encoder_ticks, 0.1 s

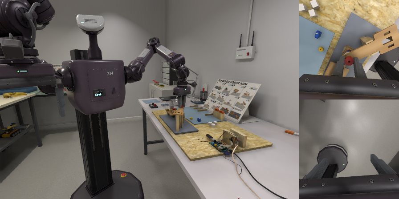R joints -12 139 27 106 -80 48 128, 425 -323 298, 0 0 -100, 0 -100 0, 110. L joints 14 132 -24 128 -59 28 -66, 314 427 148, 0 0 -100, -14 -99 0, 23. Torso joints 591. Base. Camera 847 -339 410, -72 66 -23, 68 73 -3
1909,3631,2351,3256,1134,2589,3503,110,2205,3552,1778,3510,1380,2363,1302,23,591,0,0,2048

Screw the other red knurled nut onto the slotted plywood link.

1909,3633,2352,3255,1133,2590,3503,110,2205,3551,1778,3510,1380,2362,995,0,591,0,0,2048
